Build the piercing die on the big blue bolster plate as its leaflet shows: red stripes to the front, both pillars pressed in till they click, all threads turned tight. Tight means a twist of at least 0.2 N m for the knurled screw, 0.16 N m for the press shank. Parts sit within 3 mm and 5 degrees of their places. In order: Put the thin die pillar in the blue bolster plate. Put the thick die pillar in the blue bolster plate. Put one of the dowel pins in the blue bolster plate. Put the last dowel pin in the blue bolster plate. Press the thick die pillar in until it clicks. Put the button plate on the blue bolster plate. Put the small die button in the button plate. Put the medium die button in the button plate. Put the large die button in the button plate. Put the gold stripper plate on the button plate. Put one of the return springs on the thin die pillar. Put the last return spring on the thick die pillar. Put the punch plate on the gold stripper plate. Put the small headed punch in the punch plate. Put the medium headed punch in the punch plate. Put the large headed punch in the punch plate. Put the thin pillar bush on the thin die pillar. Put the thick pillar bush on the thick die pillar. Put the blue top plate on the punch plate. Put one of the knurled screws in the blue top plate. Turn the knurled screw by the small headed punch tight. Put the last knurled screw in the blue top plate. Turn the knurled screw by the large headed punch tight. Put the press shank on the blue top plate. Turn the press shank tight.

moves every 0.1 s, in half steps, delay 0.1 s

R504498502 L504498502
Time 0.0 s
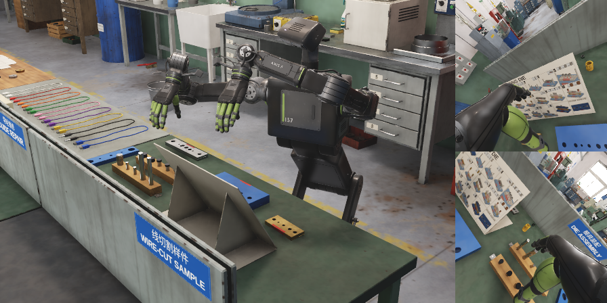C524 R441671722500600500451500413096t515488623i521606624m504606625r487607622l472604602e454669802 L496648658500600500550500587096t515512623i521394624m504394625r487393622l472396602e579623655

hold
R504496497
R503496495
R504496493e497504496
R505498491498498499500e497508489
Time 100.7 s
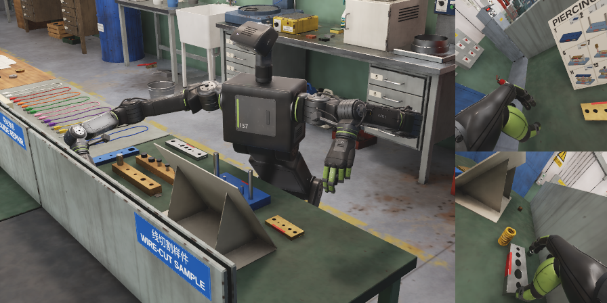C524 R380714662510597477536475410081t515498624i524594625m506593625r490540566l478539560e401671759 L570676598500600500546500589033t515477624i523430626m506430625r490460566l479461559e641655660

R509502496506536501500t500502500i500499500m500499500r500501500
R507502495506536501500t500507500i500498500m500496500r500500499l500501499
R506500497506536501500t500499500m501500500r500500501l500501500
R506500497507536500500i500499500m500501500r500500501e498480508
R506502494507536500500r500500501
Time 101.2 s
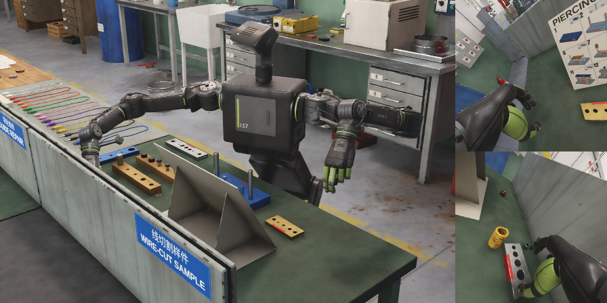C524 R382715661501598482504482402073t515503625i524592625m506591625r490540566l478539559e401667765 L570676598500600500546500589033t515477624i523430626m506430625r490460566l479461559e641655660

R506502494507536500500
R506502497508536498500r500500499
R505500496508536498500
R506502494507536500500
R505502496508538498500
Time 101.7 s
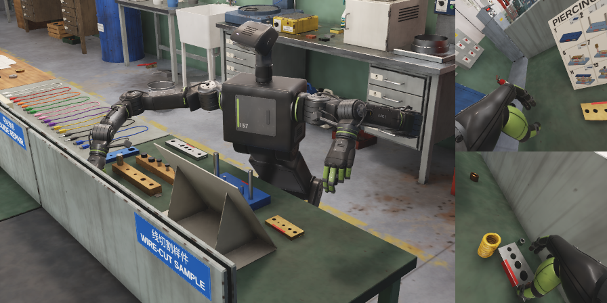C524 R383716659497599490470490405076t515501625i524592625m506593625r490540566l478539559e401666763 L570676598500600500546500589033t515477624i523430626m506430625r490460566l479461559e641655660

R505500496506538497500
R505500496506536497500
R505502496506534497500
R505502496506532497500
R504500498505526496500
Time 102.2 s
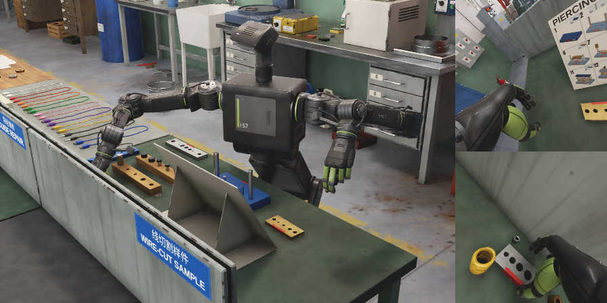C524 R384717658498600497440497420076t515501625i524592625m506593625r490540566l478539559e400667756 L570676598500600500546500589033t515477624i523430626m506430625r490460566l479461559e641655660

R503500499504518498500
R503500499503512499500
hold
R501498503500502500500
hold
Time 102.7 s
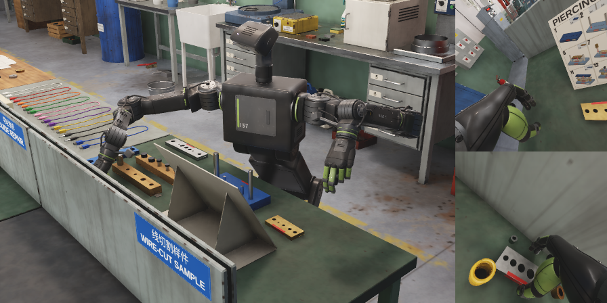C524 R384717657500600500430500429076t515501625i524592625m506593625r490540566l478539559e401668753 L570676598500600500546500589033t515477624i523430626m506430625r490460566l479461559e641655660

hold
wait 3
R502510501500498500500
R503522502
R503528502500498500500
R502528501
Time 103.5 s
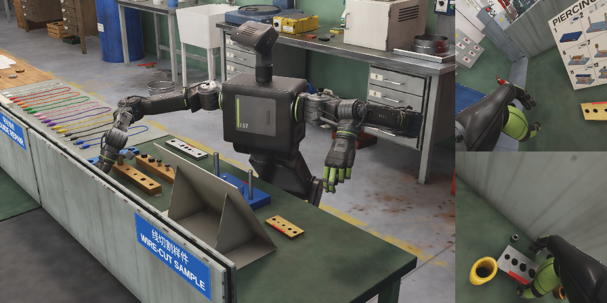C524 R385720657500600500430500428076t515501625i524592625m506593625r490540566l478539559e401669753 L570676598500600500546500589033t515477624i523430626m506430625r490460566l479461559e641655660

R501522503
R501514503
hold
R502500501
hold
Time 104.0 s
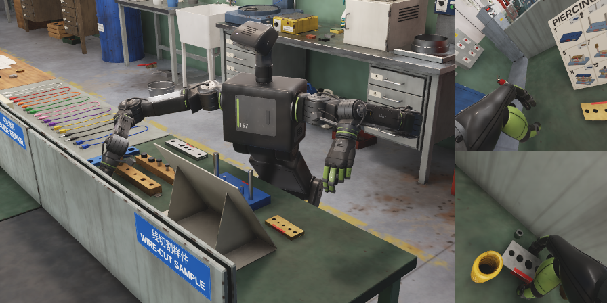C524 R385725657500600500431500428076t515501625i524592625m506593625r490540566l478539559e401671753 L570676598500600500546500589033t515477624i523430626m506430625r490460566l479461559e641655660

hold
Rt500504500i500495500m500495500
hold
Rt500504500i500495500m500495500
Rt500504500i500495500m500495500
Rt500504500i500495500m500495500
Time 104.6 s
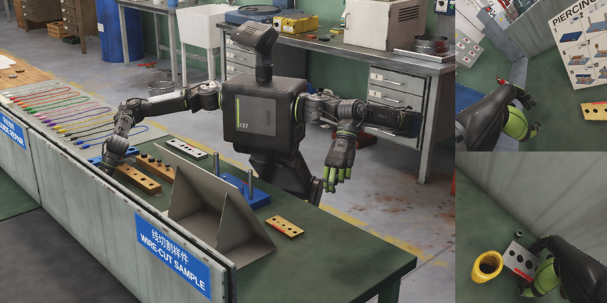C524 R385725657500600500431500428065t515506625i524585625m506586625r490540566l478539559e401671753 L570676598500600500546500589033t515477624i523430626m506430625r490460566l479461559e641655660

Rt500504500i500495500m500495500
Rt500504500i500495500m500495500
Rt500504500i500495500m500495500
Rt500504500i500501500m500499500
R501498503t500504500i500501500m500501500
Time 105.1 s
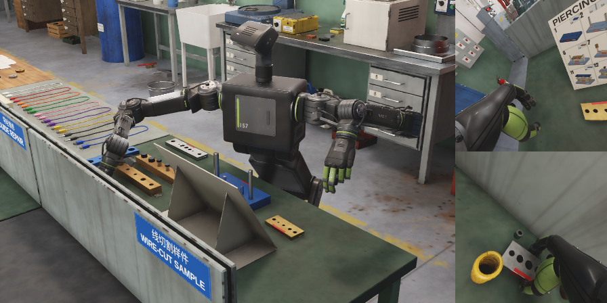C524 R385725657500600500431500428054t515511625i524581626m506581625r490540566l478539559e401671753 L570676598500600501546500589033t515477624i523430626m506430625r490460566l479461559e641655660

Rt500505500i500497500m500497500
Rt501520497i499488499m500488498r500500498l501500498
Rt503534492i498481497m500481495r500500497
Rt503538489i498479496m500479494r500500497l501500497
Rt503540488i498478495m499478493r500500497
Rr500500497l501500498
